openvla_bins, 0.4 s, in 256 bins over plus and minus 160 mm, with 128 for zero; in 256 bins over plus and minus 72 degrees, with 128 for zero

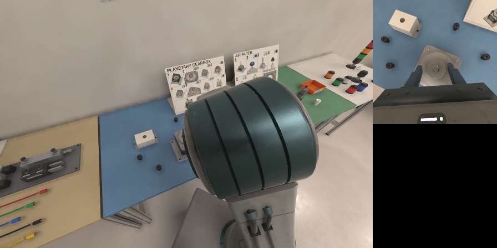R 11 40 680, -40 31 86, 63 -60 50, 60. Base. Head 26 50. Camera 690, 0 -64 -77

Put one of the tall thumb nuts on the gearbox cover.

131 131 90 125 136 131 138 128 128 128 128 128
